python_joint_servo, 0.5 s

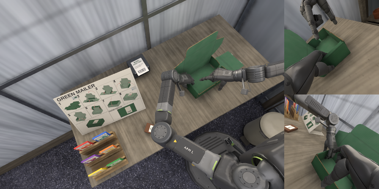R joints 64 42 -81 121 33 -48 54, 428 -7 115, 15 29 -94, 75 59 30, 72, tips 15 -12 123, 15 106 123, 7 44 74, -10 41 66, -21 39 60. L joints 65 29 -73 70 101 -67 -63, 511 91 28, 0 0 -100, 6 100 0, 8, tips 16 -54 122, 21 -79 125, 4 -76 125, -13 -74 121, -28 -84 110. Torso joints 343. Base. Camera 178 430 1008, 39 -8 -92, -44 -89 -11
right.servo_j([1.113, 0.734, -1.405, 2.119, 0.582, -0.833, 0.942])
right.gripper.move(0.072)
right.move_thumb(0.015, -0.012, 0.123)
right.move_index(0.015, 0.106, 0.123)
right.move_middle(0.007, 0.044, 0.074)
right.move_ring(-0.010, 0.041, 0.066)
right.move_little(-0.021, 0.039, 0.060)
left.servo_j([1.137, 0.513, -1.272, 1.225, 1.756, -1.161, -1.100])
left.gripper.move(0.008)
left.move_thumb(0.016, -0.054, 0.122)
left.move_index(0.021, -0.079, 0.125)
left.move_middle(0.004, -0.076, 0.125)
left.move_ring(-0.013, -0.074, 0.121)
left.move_little(-0.028, -0.084, 0.110)
torso.move(0.343)
base.move(0.000, 0.000, 0.000)

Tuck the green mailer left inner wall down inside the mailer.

right.servo_j([1.194, 0.548, -1.531, 2.174, 0.396, -1.166, 0.868])
right.move_index(0.015, 0.105, 0.124)
left.servo_j([1.136, 0.513, -1.271, 1.225, 1.757, -1.160, -1.101])
left.gripper.move(0.000)
left.move_thumb(0.016, -0.070, 0.114)
left.move_index(0.021, -0.066, 0.123)
left.move_middle(0.004, -0.066, 0.122)
left.move_ring(-0.012, -0.071, 0.120)
